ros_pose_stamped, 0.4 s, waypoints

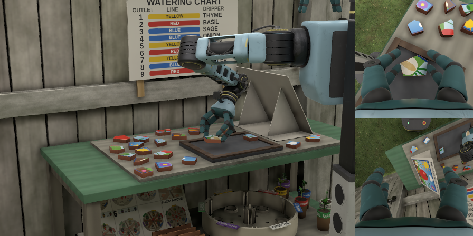R 442 -36 504, 0 0 -100, 0 100 0, 112, tips 19 -66 131, 19 66 131, -19 66 131, -19 -66 131. L 333 373 83, -48 48 -74, 70 71 1, 51, tips 19 34 131, 19 -33 131, -19 -35 131, -19 36 131. Base. Camera -1341 700 545, 97 -12 -23, -12 -99 -1
right_pose: {position: {x: 0.4418, y: -0.0359, z: 0.5045}, orientation: {x: 0.000, y: -1.000, z: 0.001, w: 0.001}}
right_gripper: {position: 0.1117}
right_thumb: {thumb_x: 0.0186, thumb_y: -0.0658, thumb_z: 0.1312}
right_index: {index_x: 0.0186, index_y: 0.0657, index_z: 0.1312}
right_middle: {middle_x: -0.0186, middle_y: 0.0657, middle_z: 0.1312}
right_ring: {ring_x: -0.0186, ring_y: -0.0657, ring_z: 0.1312}
left_pose: {position: {x: 0.3331, y: 0.3731, z: 0.0834}, orientation: {x: -0.351, y: -0.864, z: -0.142, w: 0.333}}
left_gripper: {position: 0.0507}
left_thumb: {thumb_x: 0.0186, thumb_y: 0.0337, thumb_z: 0.1310}
left_index: {index_x: 0.0186, index_y: -0.0332, index_z: 0.1313}
left_middle: {middle_x: -0.0186, middle_y: -0.0355, middle_z: 0.1310}
left_ring: {ring_x: -0.0186, ring_y: 0.0358, ring_z: 0.1312}
base: {forward: 0.0000, left: 0.0000, turn_left: 0.000}

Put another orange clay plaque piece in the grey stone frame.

right_pose: {position: {x: 0.4425, y: -0.0365, z: 0.5042}, orientation: {x: 0.000, y: -1.000, z: 0.001, w: 0.001}}
left_pose: {position: {x: 0.3121, y: 0.3776, z: 0.0746}, orientation: {x: -0.295, y: -0.882, z: -0.117, w: 0.349}}
left_gripper: {position: 0.0506}
left_thumb: {thumb_x: 0.0186, thumb_y: 0.0338, thumb_z: 0.1315}
left_index: {index_x: 0.0186, index_y: -0.0334, index_z: 0.1313}
left_middle: {middle_x: -0.0186, middle_y: -0.0235, middle_z: 0.1290}
left_ring: {ring_x: -0.0186, ring_y: 0.0238, ring_z: 0.1292}
base: {forward: -0.0001, left: 0.0000, turn_left: 0.000}
